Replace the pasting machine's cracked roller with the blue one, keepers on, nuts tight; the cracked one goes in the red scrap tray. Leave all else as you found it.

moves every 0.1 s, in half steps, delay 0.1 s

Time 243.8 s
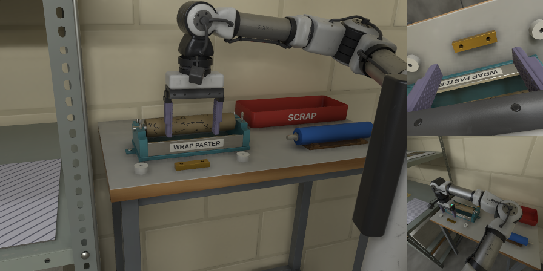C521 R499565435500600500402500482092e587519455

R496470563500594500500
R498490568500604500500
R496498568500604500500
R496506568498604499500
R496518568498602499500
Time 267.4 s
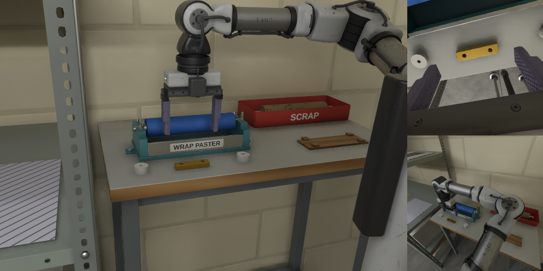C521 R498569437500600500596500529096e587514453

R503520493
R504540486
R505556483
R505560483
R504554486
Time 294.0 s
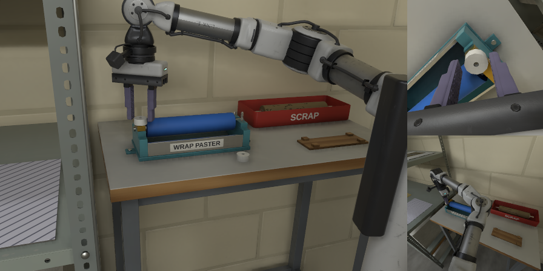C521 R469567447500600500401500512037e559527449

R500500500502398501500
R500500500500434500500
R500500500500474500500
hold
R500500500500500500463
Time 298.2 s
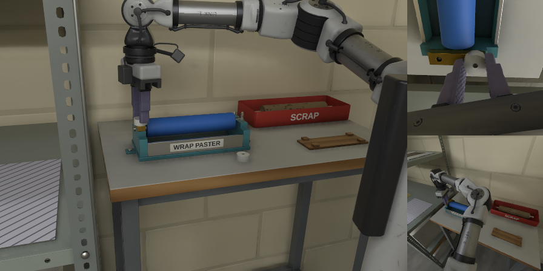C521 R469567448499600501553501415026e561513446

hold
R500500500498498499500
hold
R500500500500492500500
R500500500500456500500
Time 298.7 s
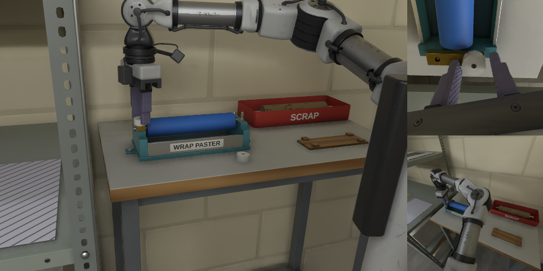C521 R469567447500600500554500416037e561513446

R500498500502416501500
R498498499502396501500
R500496500502392501500
R500498500502390501500
R499498502501390503500
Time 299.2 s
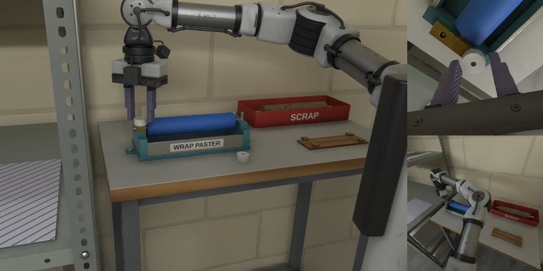C521 R469567447500600500599500488037e560517447

R500500500502390501500
R500500500502390501500
R500500500502390501500
R500500500502390501500
R500500500502390501500
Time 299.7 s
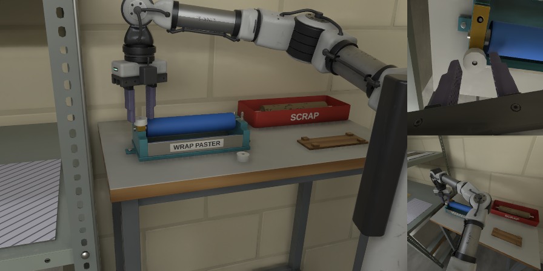C521 R469567447500600500572500569037e560520448

R500500500502390501500
R500500500502392501500
R500500500502392501500
R500500500500390500500
R500500500500390500500
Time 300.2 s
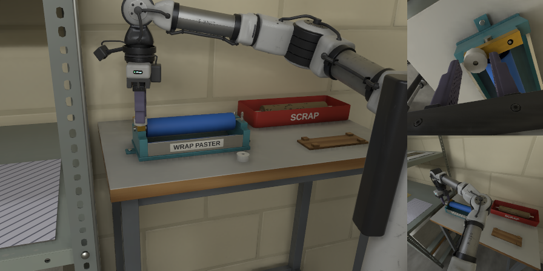C521 R469567447500600500473500596037e559524449

R499500502502390501500
R500500500501390503500
R500500500501390503500
R500500500502390501500
R500500500502390501500
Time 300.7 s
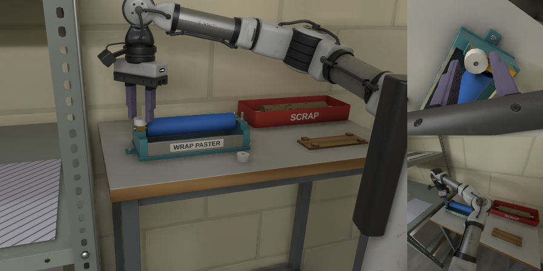C521 R469567447500600500408500540037e559526449

R498500499502390501500
R500502500502392501500
R500502500502392501500
R500502500502390501500
R500502500502390501500
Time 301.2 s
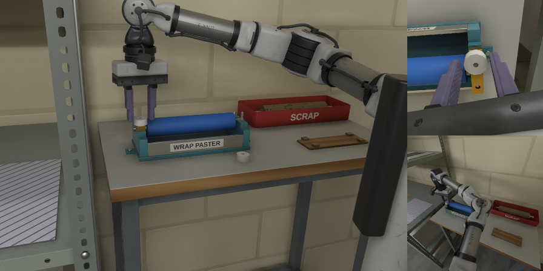C521 R469567447500600500416500446037e559528449

R500502500502390501500
R500500500502398501500
R500500500502434501500e496510500
R500500500500474500500
hold
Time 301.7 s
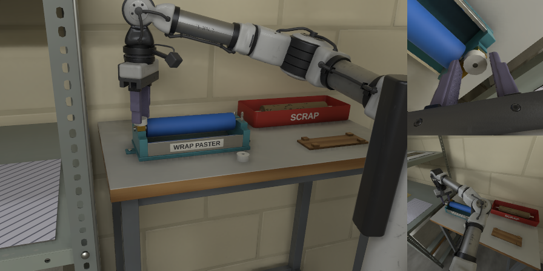C521 R469567447500600500479500402037e558531450

R500498500500500500463
R500500500
hold
hold
hold
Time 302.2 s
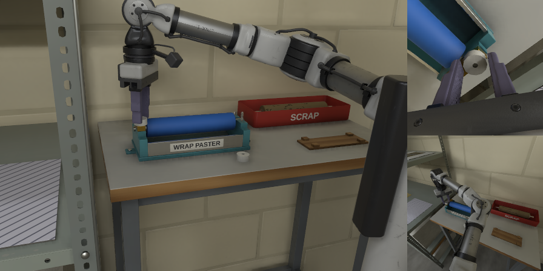C521 R469567447500600500479500402026e558531450

hold
R500500500500508500500
R500500500500544500500
R500500500498584499500e505474498
R500500500498604499500
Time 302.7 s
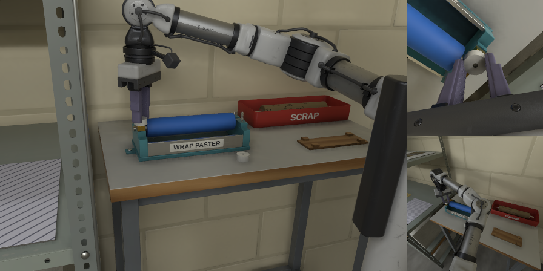C521 R469567447500600500459500409026e558530450

R500500500498608499500
R500500500496610498500
R500500500496610498500
R500502500496610498500
R502502501498610499500
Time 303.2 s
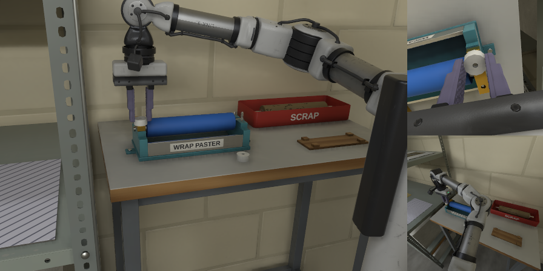C521 R469567447500600500400500492026e559525449

R502502501498610499500
R502502501498610499500
R503502499496610498500
R503502499496610498500
R503502499496610498500
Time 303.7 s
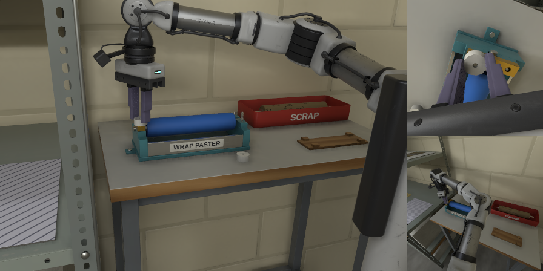C521 R469567447499600500431499572026e560522448

R503502499497610497500
R503502499497610497500e499494497
R503502499497610497500
R503502497496610498500
R503502497496610498500
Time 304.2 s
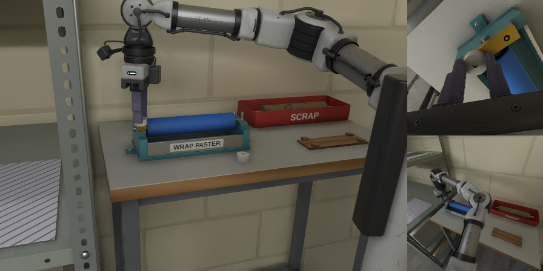C521 R469567447500600501522499598026e560519448

R503502497494610498500
R503502497494608498500
R503502497496608498500
R503504497496610498500
R503504497496610498500
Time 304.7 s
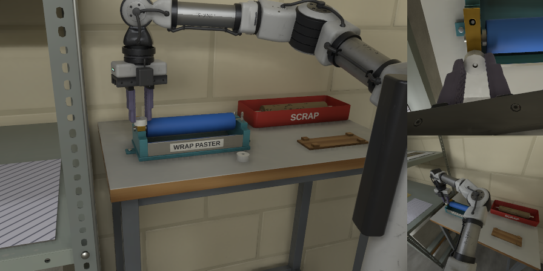C521 R469567448500600501593500537026e560515446

R502504496496608498500e501496498
R502504496496594498500
R502504496496580498500e498510504
R502502496498564499500e500516506
R502502496498552499500
